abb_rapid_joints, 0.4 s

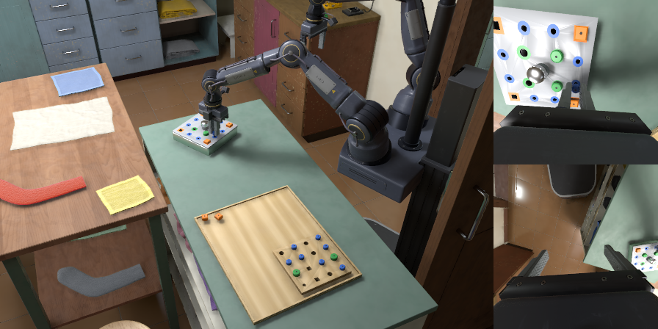R joints -33 32 5 75 -19 86 41, 446 -1 309, 0 0 -100, 0 100 0, 110. L joints -4 62 -57 58 33 68 58, 590 414 70, 0 0 -100, -100 -10 0, 15. Torso joints 561. Base. Camera -536 1451 1157, 52 -57 -64, -74 -67 -1
T_ROB_R: MoveAbsJ [-33.2,31.9,5.3,75.3,-18.6,85.9,41.4], vmax, fine, tool0;
T_ROB_R: g_MoveTo 110.0;
T_ROB_L: MoveAbsJ [-4.2,61.7,-57.3,57.9,32.9,68.0,57.8], vmax, fine, tool0;
T_ROB_L: g_MoveTo 14.9;
Set_torso [561.3];
Set_base [0.0,0.0,0.0];

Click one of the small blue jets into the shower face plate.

T_ROB_R: MoveAbsJ [-33.2,32.0,5.3,75.2,-18.6,86.0,41.4], vmax, fine, tool0;
T_ROB_L: MoveAbsJ [-3.4,63.0,-56.5,58.0,33.3,66.5,57.6], vmax, fine, tool0;
T_ROB_L: g_MoveTo 0.0;
